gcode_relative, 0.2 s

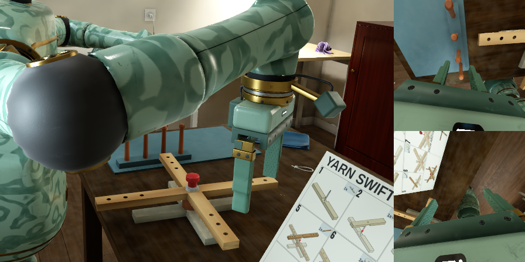R 419 -379 318, 0 -1 -100, -66 -75 1, 110. L 386 389 169, 1 0 -100, -20 -98 0, 44. Base. Camera 187 -877 585, 26 90 -34, 97 -26 5

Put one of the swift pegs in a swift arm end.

T2 G91 G1 X1.3 Y3.1 Z-21.4
